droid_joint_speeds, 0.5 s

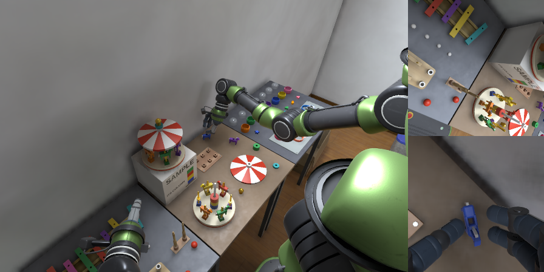R joints 10 41 52 30 -106 26, 734 -253 78, 42 14 -90, 73 -64 24, 20, tips 0 -19 145, 12 18 146, -12 18 147. L joints 51 12 135 86 -107 130, 438 367 337, 52 -27 -81, 44 -73 52, 126, tips 0 75 145, 12 -74 147, -12 -74 147. Torso joints 584. Base. Camera 123 457 934, 48 -53 -70, -75 -67 0

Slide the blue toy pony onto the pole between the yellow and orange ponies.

[0.00, 0.03, -0.08, -0.02, 0.03, -0.03, 0.84, 0.000, 0.000, 0.000, 0.000, 0.000, 0.000, 0.000, 0.000, 0.000, 0.00, 0.00, 0.00, 0.00, 0.00, 0.00, 0.00, 0.000, 0.000, 0.000, 0.000, 0.000, 0.000, 0.000, 0.000, 0.000, 0.000, 0.000, 0.000, 0.000]
